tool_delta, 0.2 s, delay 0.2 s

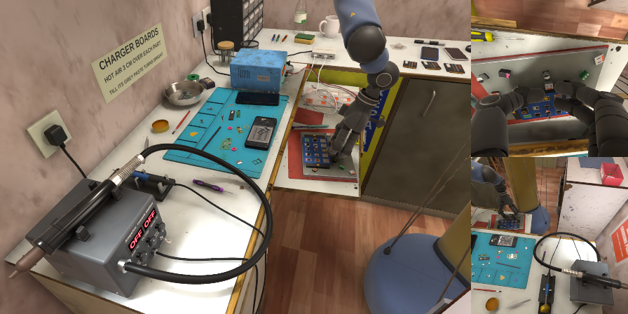R 294 591 687, -32 95 -3, -27 -12 -96, 14, tips 0 -19 159, 15 17 160, -15 18 160. Base. Camera 1382, -2 66 75, 100 4 0

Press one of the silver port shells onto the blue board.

R502498506500500499499t500500500i500500500m500500500 B500500500
